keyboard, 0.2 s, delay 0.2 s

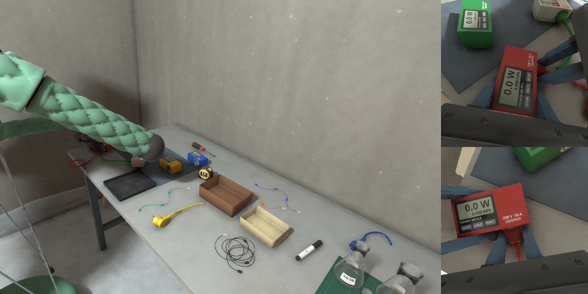R -633 652 1203, 8 92 38, 99 -2 -15, 28. L -671 652 1256, 73 67 -11, -16 1 -99, 60. Base. Camera 674, 3 44 90, 100 -7 0

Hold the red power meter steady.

R> z15 L> z10
